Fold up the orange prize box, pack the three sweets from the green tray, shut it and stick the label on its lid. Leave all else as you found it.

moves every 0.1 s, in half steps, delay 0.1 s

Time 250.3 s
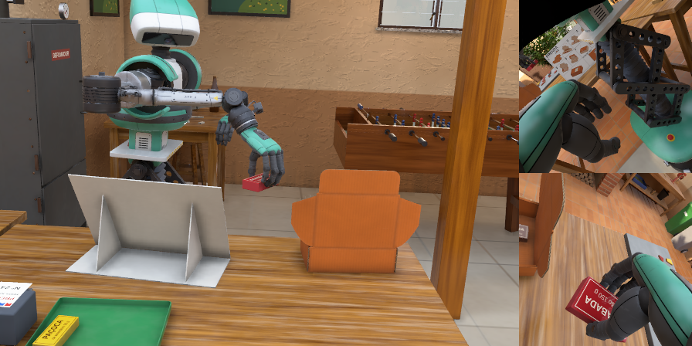C515 R510597603500600500587500451047t514503625i521565625m504565625r487564622l472562610e402547607 L467622828490596474536528589038t515479624i521427626m504426625r487426622l473424610e403588849

R546506598501464498500
R550526590502468501500
R554542586502472501500
R556550582500474500500
R556552578500474500500
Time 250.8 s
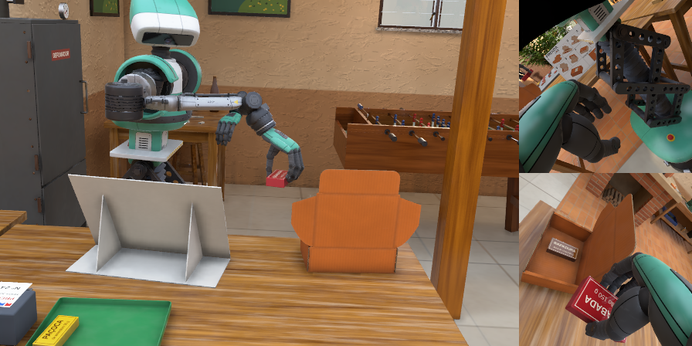C515 R523603629500600500598500480047t515503625i521566625m504565625r487563622l472562610e417551605 L467622828490596474536528589038t515479624i521427626m504426625r487426622l473424610e403588849

R557554574501474498500
R560558569501476498500e574524516
R565564549500478500500
R574568527500482500500
R575574501501486498500
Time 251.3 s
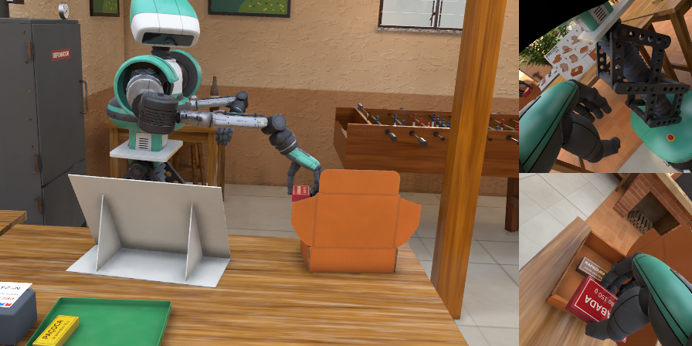C515 R540620646499600500600501502047t515503625i521566625m504565625r487563622l472562610e437559609 L467622828490596474536528589038t515479624i521427626m504426625r487426622l473424610e403589849

R577572477499488497500
R576572466499492497500
R570566465501494498500
R543540474
hold
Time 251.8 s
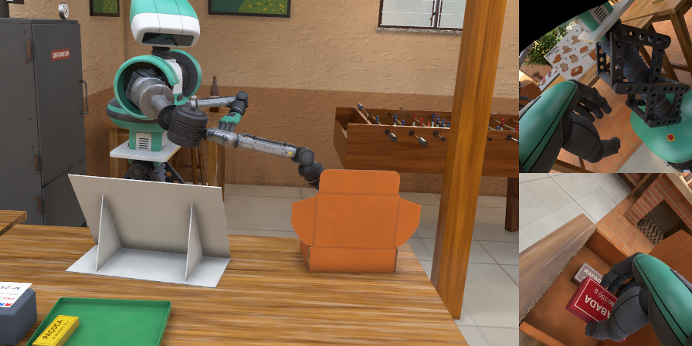C515 R560639641499600501599501512047t515503625i521566625m504565625r487563622l472562610e455568619 L467622828490596474536528589038t515479624i521427626m504426625r487426622l473424610e403589849

hold
R497496496
R499506497498500499500
R500540500
R499576502
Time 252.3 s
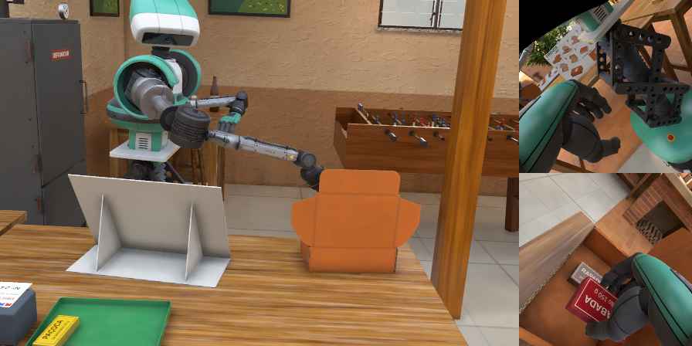C515 R561641640500600500599500512047t515503625i521566625m504565625r487563622l472562610e457570621 L467622828490596474536528589038t515479624i521427626m504426625r487426622l473424610e403588849

R498592499
R498586499e517532528
R500566500e516524526
R500544500t500510500i500495499m499498499
R498524499t500503500i500498500m500499500r500499500
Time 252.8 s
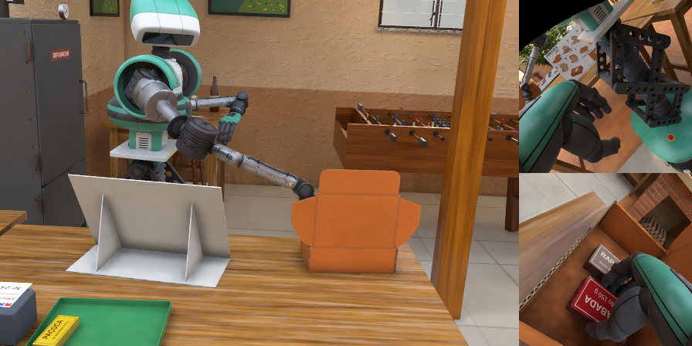C515 R561662640500600500599500512047t515503625i521566625m504565625r487563622l472562610e460578627 L467622828490596474536528589038t515479624i521427626m504426625r487426622l473424610e403588849

R501506498500500500500t500499500i500501500m500501500r500501500l500501500
Rt500499500i500501500m501502500r500502500l500502500
R500500500t500499500i500502500m500503500r500503500l500503500
Rt500499500i500503500m500504500r500503500l500503500
Rt499496500i500507500m500509500r500507500l500506500
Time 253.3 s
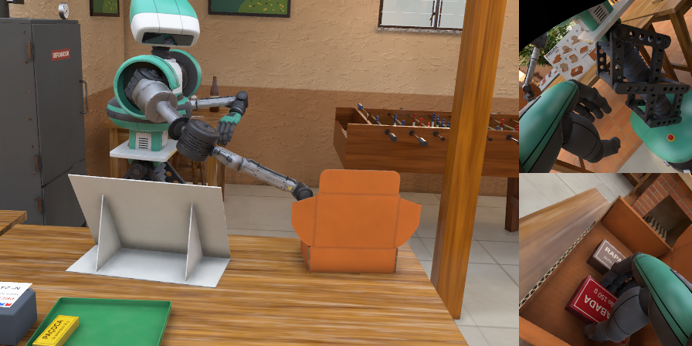C515 R560664640500600500599500512051t515501624i521567626m504566625r487566622l472564610e461580629 L467622828490596474536528589038t515479624i521427626m504426625r487426622l473424610e403588849

Rt500497500i500512500m500514500r500511500l500510500
Rt500499500i500513500m500521500r500515500l500513500
Rt500503500m500518500r500512500l501514500
Rt500505500m500514499
Rt500505500l500507499
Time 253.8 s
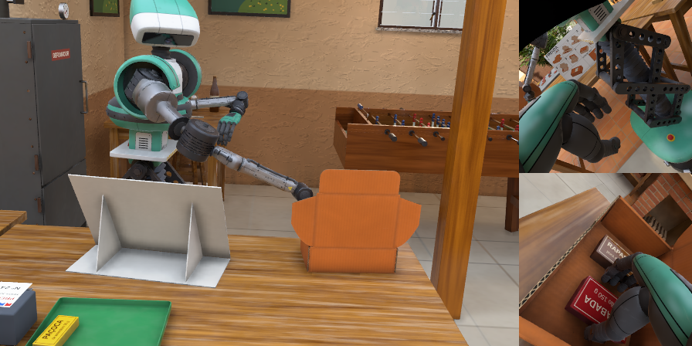C515 R560664640500600500599500512070t515499624i521582626m504587625r487582622l473580610e461580629 L467622828490596474536528589038t515479624i521427626m504426625r487426622l473424610e403588849

Rt500505500m500503500l500504499
Rt500505500m500500501
Rm500498501l500501500
Rt500503500m500497501
Rt499503500m500494500
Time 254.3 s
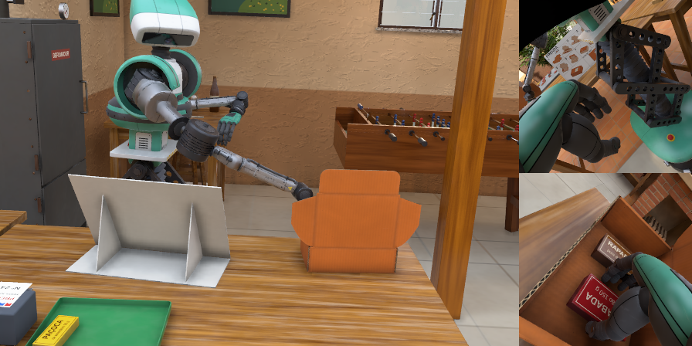C515 R560664640500600500599500512067t515505624i521583626m504590625r487583622l473586609e461580629 L467622828490596474536528589038t515479624i521427626m504426625r487426622l473424610e403588849

Rm500494500
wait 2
Rt500501500
R498500499
hold
R497500501
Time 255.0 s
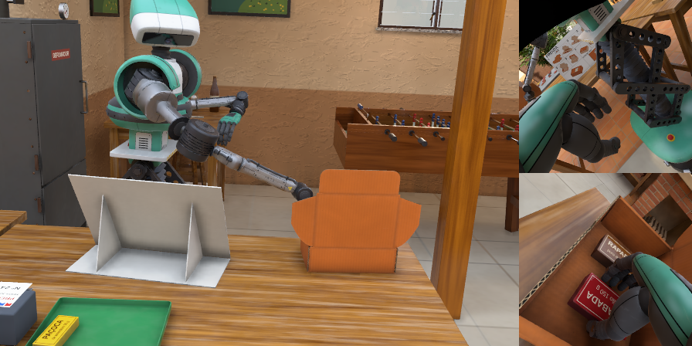C515 R560664640500600500599500512062t515506624i521583626m504584625r487583622l473586609e461580629 L467622828490596474536528589038t515479624i521427626m504426625r487426622l473424610e403588849

Rt500499500
hold
Rt500500501
R498492499t500502500
R498452499t500504500
R498410499t500504500
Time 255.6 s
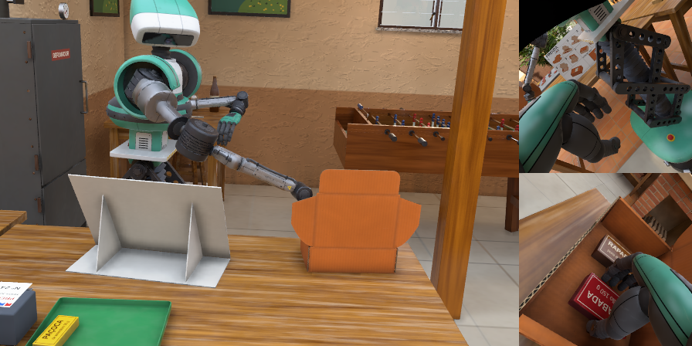C515 R560663640500600500599500512061t515507625i521583626m504584625r487583622l473586609e460579628 L467622828490596474536528589038t515479624i521427626m504426625r487426622l473424610e403588849

R491392505
R480392510
R463400518e460452459
R446410525499500502500e453454460
R433418528497502501500
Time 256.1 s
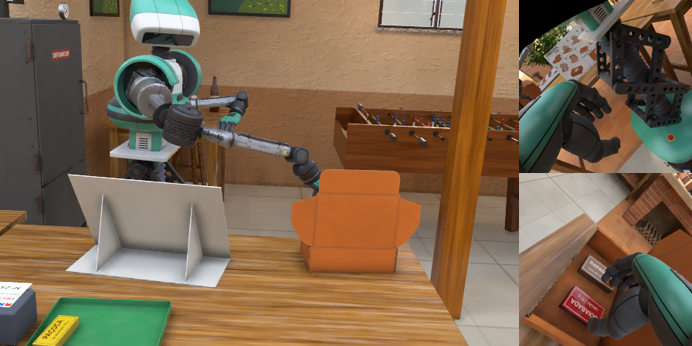C515 R554635643501600499599500512058t515510625i521583626m504584625r487583622l473586609e452568617 L467622828490596474536528589038t515479624i521427626m504426625r487426622l473424610e403588849

R429420523497502501500
R427424505498502504500
R427426481498504504500
R432432456496504503500
R437440437494504504500
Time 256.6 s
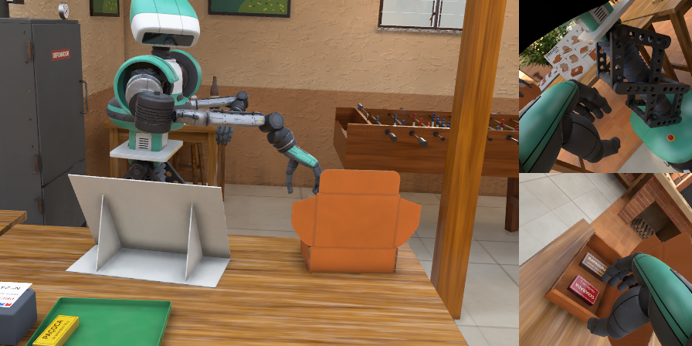C515 R535614643500600496600500509058t515510625i521583626m504584625r487583622l473586609e435558608 L467622828490596474536528589038t515479624i521427626m504426625r487426622l473424610e403589849

R443444426494504504500
R446446423496504505500
R445450420496504505500
R446454419494506504500
R449468411492506503500
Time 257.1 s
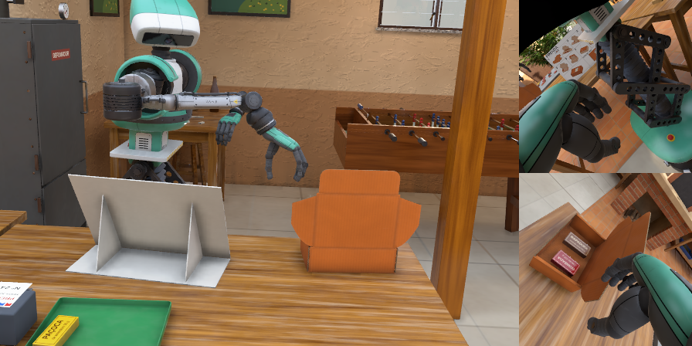C515 R519600622497600491600503504058t515510625i521583626m504584625r487583622l473586609e416551605 L467622828490596474536528589038t515479624i521427626m504426625r487426622l473424610e403589849

R454484407492506503500
R458504402492506503500
R463518402492508503500e464496505
R465530401492508503500e476502504
R467532402490506502500
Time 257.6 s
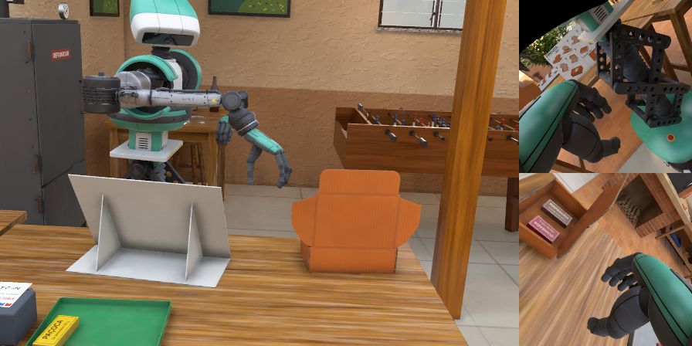C515 R507599596495599484600505498058t515510625i521583626m504584625r487583622l473586609e402548607 L467622828490596474536528589038t515479624i521427626m504426625r487426622l473424610e403588849

R466534404489506504500
R466534404491508505500
R460536408492508503500
R449536413491506500500
R434534426493506501500
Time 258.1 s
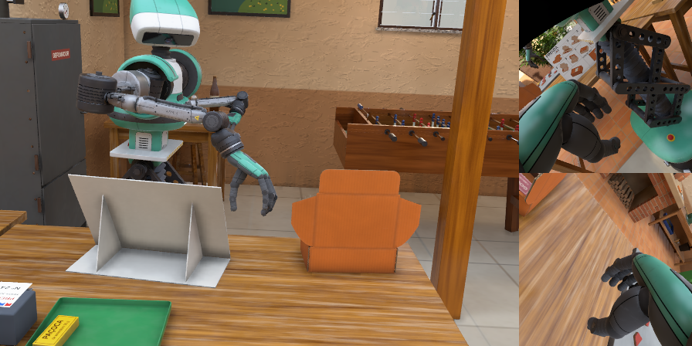C515 R497609570491597477599507491058t515510625i521583626m504584625r487583622l473586609e399547607 L467622828490596474536528589038t515479624i521427626m504426625r487426622l473424610e403588849

R420532439495504502500
R410530452495504502500e450498516
R405530459496504500500e446496521
R402530464496502500500e450496520
R402530464496502503500
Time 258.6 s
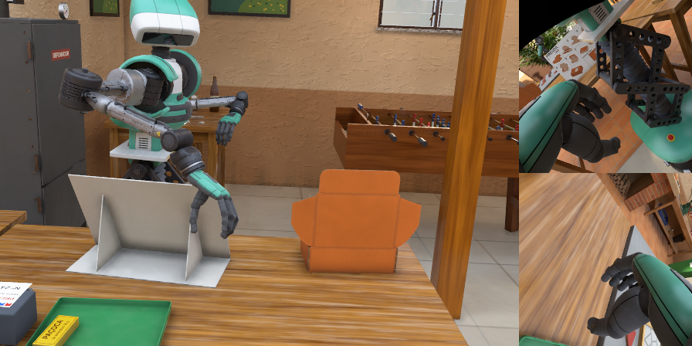C515 R473618555489596472599507487058t515510625i521583626m504584625r487583622l473586609e388546611 L467622828490596474536528589038t515479624i521427626m504426625r487426622l473424610e403588849

R404528465497504501500
R402530464497504501500
R402530464497502501500
R402530464497502501500
R402530464496502503500
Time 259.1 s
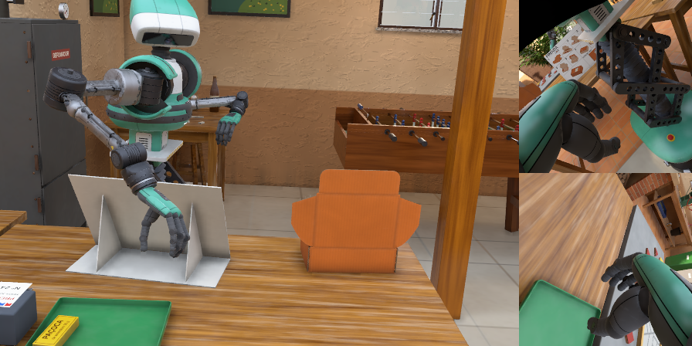C515 R446626545488595470598508484058t515510625i521583626m504584625r487583622l473586609e376547617 L467622828490596474536528589038t515479624i521427626m504426625r487426622l473424610e403588849

R402530464496504503500
R402530464497504501500
R401530466497502501500
R404530465495502502500
R402530464
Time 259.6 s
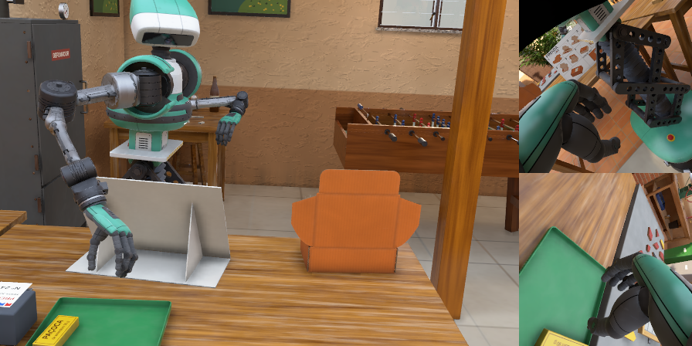C515 R419634535486593467598508481058t515510625i521583626m504584625r487583622l473586609e368556622 L467622828490596474536528589038t515479624i521427626m504426625r487426622l473424610e403588849

R402528464497502501500
R409526467497504501500
R445518480
R481506493
R500498500499500502500
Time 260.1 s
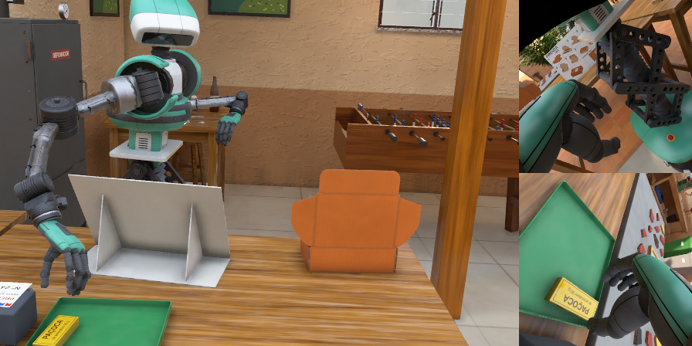C515 R398641527485593466597508479058t515510625i521583626m504584625r487583622l473586609e369567624 L467622828490596474536528589038t515479624i521427626m504426625r487426622l473424610e403588849

hold
hold
hold
hold
R499500497
R500498496
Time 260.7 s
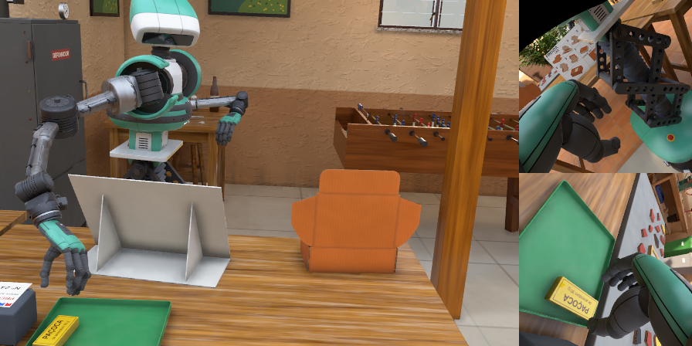C515 R399640527484592465597509479058t515510625i521583626m504584625r487583622l473586609e369566624 L467622828490596474536528589038t515479624i521427626m504426625r487426622l473424610e403588849

hold
hold
hold
R502528501
R503556499499498497500
R504568497
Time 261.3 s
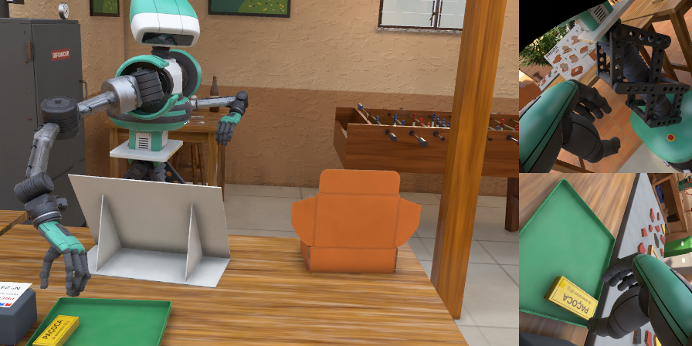C515 R399643527484592465597509479058t515510625i521583626m504584625r487583622l473586609e370568624 L467622828490596474536528589038t515479624i521427626m504426625r487426622l473424610e403588849

R505566498499498497500
R504558500
R502550501
R500544500
R500536500
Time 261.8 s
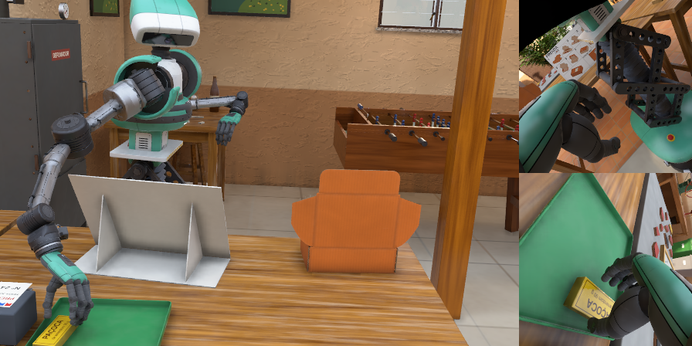C515 R400659527487593464598507480058t515510625i521583626m504584625r487583622l473586609e379580622 L467622828490596474536528589038t515479624i521427626m504426625r487426622l473424610e403588849

R500522500
Ri500501500
Rt500504500i500495500m500495500r500495500l500494500
hold
R498506499501500503500m500495500r500495500l500495500
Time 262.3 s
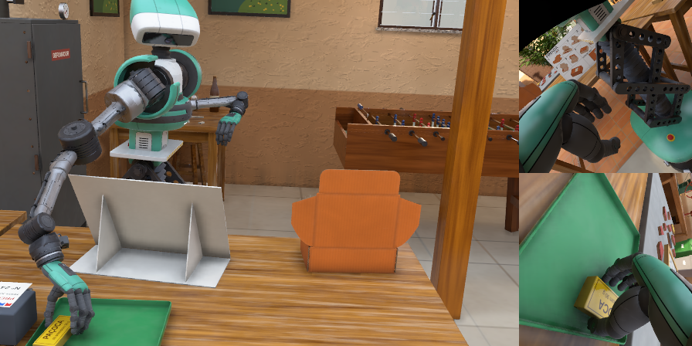C515 R400664527487592464598506480057t515511625i520582625m504583625r487583622l473584609e383583621 L467622829490596474536528589038t515479624i521427626m504426625r487426622l473424610e403588849

R496506500t500504500i501495500m500495500r500495500l500495500
Rt500504500i501495500m500495500r500494500l500494500
Rt500504500m500495500r500494499
Rt500499500i501495500m499500500r500494499l500495500
Rm500501500r500500499l500495500
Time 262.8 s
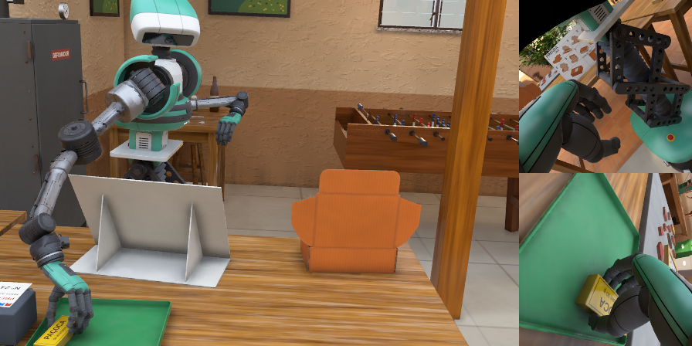C515 R400664527487592464598506480048t515515625i520579625m504575625r487574622l473575609e383583621 L467622828490596474536528589038t515479624i521427626m504426625r487426622l473424610e403588849

Ri501495500l500495500
Rl500495500
Ri501495500l500495500
Ri500495500l500495500
Rl500495500
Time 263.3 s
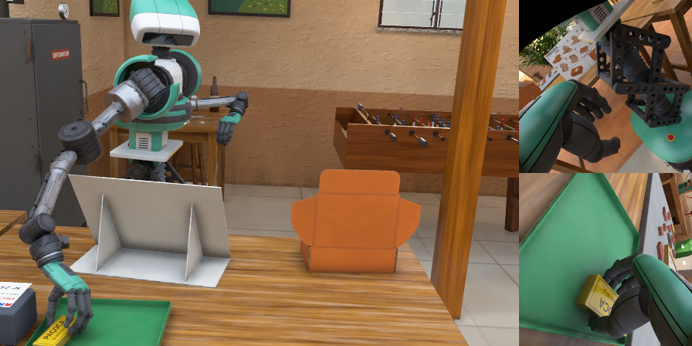C515 R400664527487592464598506480048t515513625i521576625m504576625r487574621l472567609e383583621 L467622828490596474536528589038t515479624i521427626m504426625r487426622l473424610e403588849

Ri500495500l500495500
Rt500503500i501499500m500499500l500506500
Rt500508499i501497500m500498500l500510500
Rt500513498i501495499m500497499
Rt500513498i500493499m500497499r501499500
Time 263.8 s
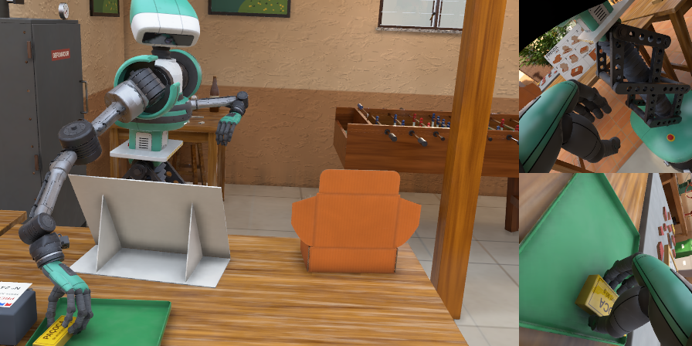C515 R400664527487592464598506480046t515515625i520575626m504576625r487574621l472568609e383583621 L467622828490596474536528589038t515479624i521427626m504426625r487426622l473424610e403588849

Rt500512498i500492499m500495499l500501500
Rm500494499l500498500
hold
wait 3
R498460504
R503416508e429438514
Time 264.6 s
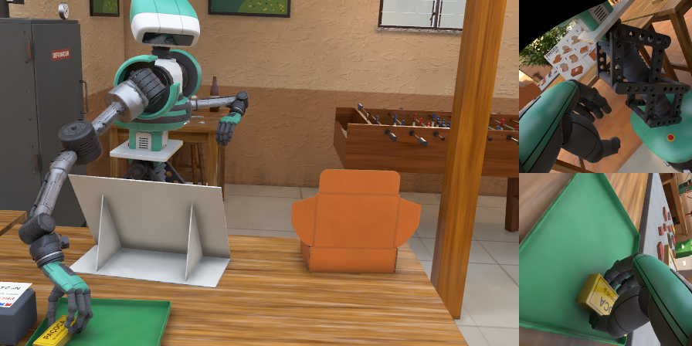C515 R400663527487593464598506480043t515517624i520575625m504575625r488574621l472570609e383583621 L467622828490596474536528589038t515479624i521427626m504426625r487426622l473424610e403588849

R522396515i500491499e431420514
R535406519
R527442513
hold
R501500498
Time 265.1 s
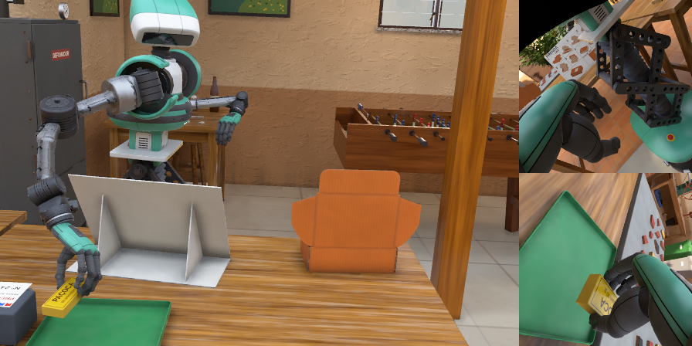C515 R405642530486592464598507480043t515516624i521574626m504575625r488574621l472570609e368567625 L467622828490596474536528589038t515479624i521427626m504426625r487426622l473424610e403588849

hold
R505496503500498500500
R540480515
R578466527
R595460533500498500500
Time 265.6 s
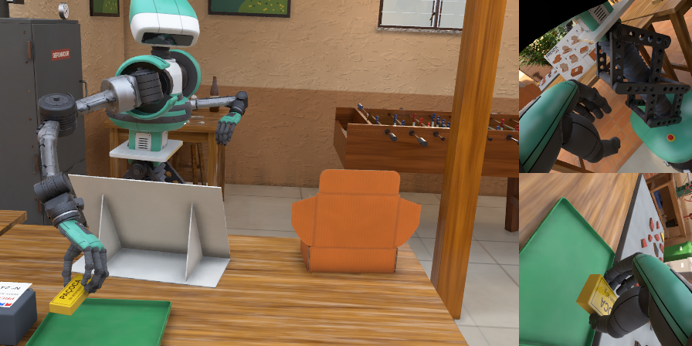C515 R411640532486593465598507481043t515516624i521574626m504575625r488574621l472570609e368565625 L467622828490596474536528589038t515479624i521427626m504426625r487426622l473424610e403588849

R598460532
R597462533500498500500
R597460533
R595460533501498498500
R595460533501496498500
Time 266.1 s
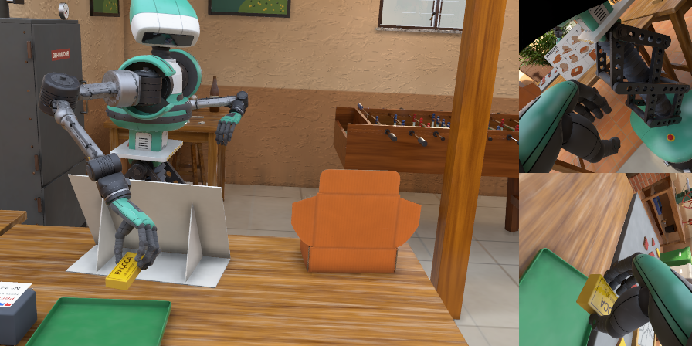C515 R438629541487592464598507483043t515516624i521574626m504575625r488574621l472570609e371551620 L467622828490596474536528589038t515479624i521427626m504426625r487426622l473424610e403588849

R595460533
R595460533500498500500
R596460531
R596460531498498499500
R595460533
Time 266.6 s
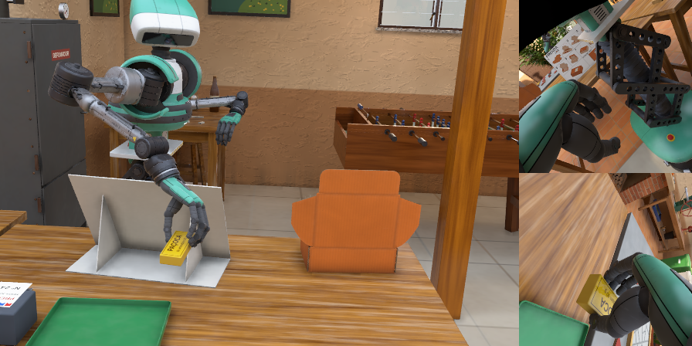C515 R464619549488593464599507485043t515516624i521574626m504575625r488574621l472570609e381543615 L467622828490596474536528589038t515479624i521427626m504426625r487426622l473424610e403588849

R594460534500498500500
R592458540
R586458548500498500500
R577458561498496499500
R566458574498496499500
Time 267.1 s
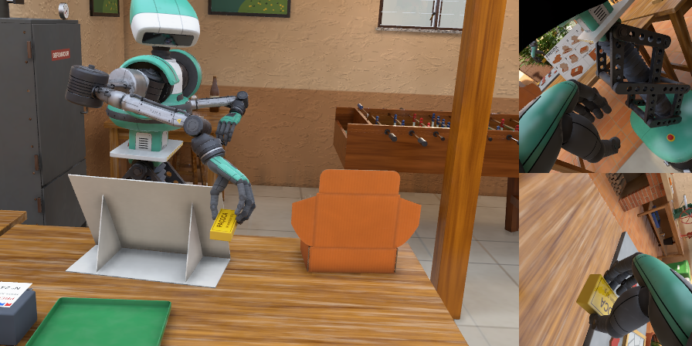C515 R489608561488593464599507487043t515516624i521574626m504575625r488574621l472570609e392543609 L467622828490596474536528589038t515479624i521427626m504426625r487426622l473424610e403588849

R552460585501496498500
R541462591500496500500
R534464596500494500500
R531466597500494500500
R531466597500496500500e528512493
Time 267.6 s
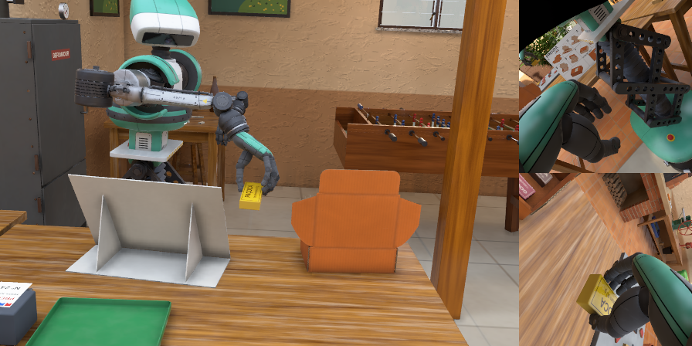C515 R502598585490592463599507491043t515516624i521574626m504575625r488574621l472570609e398544608 L467622828490596474536528589038t515479624i521427626m504426625r487426622l473424610e403588849

R532468600500496500500t501512499m500496499e533518491
R534472601500496500500
R535480599500496500500
R539490599502494501500
R541500600
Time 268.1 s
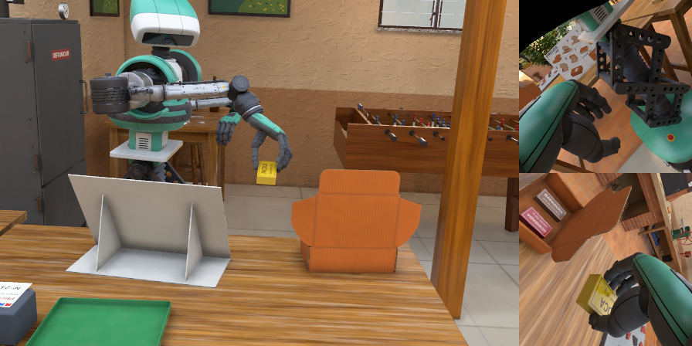C515 R511591612492592462600507495043t515516625i521574626m504575625r488574621l472570609e408548606 L467622828490596474536528589038t515479624i521427626m504426625r487426622l473424610e403588849

R544510599500496500500
R544518597500496500500
R544524597500496500500
R546526593e590526521
R551530589500496500500
